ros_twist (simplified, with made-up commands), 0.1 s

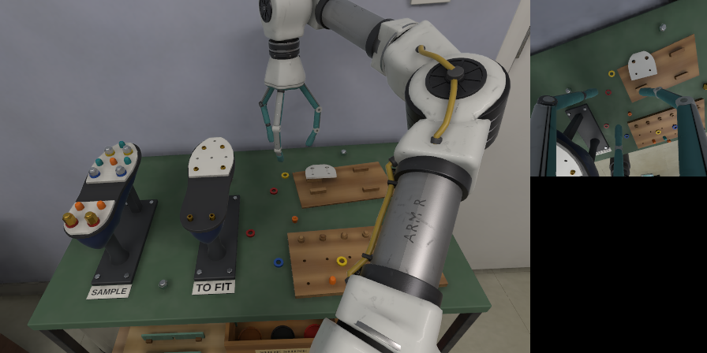R 694 -209 134, -12 0 -99, -74 -66 9, 90, tips 0 -52 199, 45 26 200, -44 26 200. Base. Camera 87 -177 590, 74 3 -67, -2 -100 -6

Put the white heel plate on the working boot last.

twist: {linear: {x: 0.024, y: -0.037, z: -0.042}, angular: {x: -0.08, y: 0.02, z: -0.72}}
gripper: {position: 0.091}
thumb: {thumb_x: 0.000, thumb_y: 0.000, thumb_z: 0.000}
index: {index_x: 0.000, index_y: 0.000, index_z: 0.000}
middle: {middle_x: 0.000, middle_y: 0.000, middle_z: 0.000}
cmd_vel: {linear: {x: 0.000, y: 0.000}, angular: {z: 0.00}}
